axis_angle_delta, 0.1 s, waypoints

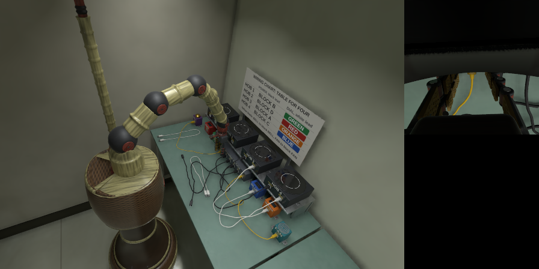R 662 228 41, 5 1 -100, 14 -99 0, 50. Base. Camera 124 -779 1164, 27 71 -65, 95 -30 7

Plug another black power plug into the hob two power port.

position: -0.1 -0.1 1.4; rotation: 0.23 -0.97 -0.10 0.3
base: 0.0 0.0 0.0
